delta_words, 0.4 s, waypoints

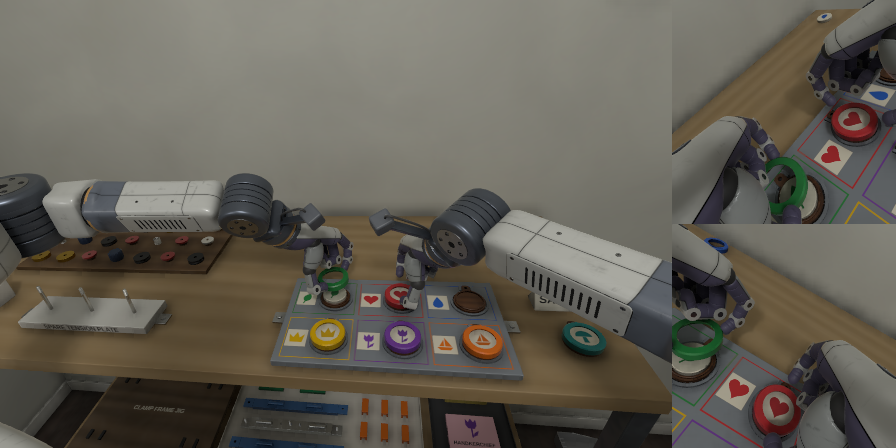R 82 415 475, -26 97 1, 3 -1 100, 35, tips 16 12 112, 15 81 112, 7 44 74, -9 40 66, -21 39 59. L -29 413 503, 21 97 -15, -57 0 -82, 32, tips 15 -15 108, 16 -79 109, 6 -44 66, -10 -41 59, -22 -41 54. Base. Camera 458, -4 51 86, 100 7 0

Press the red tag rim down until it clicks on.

R right 1 down 3 away 5 ccw 2 close 2t500502497i500497498m500500500r500500500l500500500 L left 2 down 4 near 10 tipaway 0 close 15t500497500i501503499m500500500r500500500l501501501
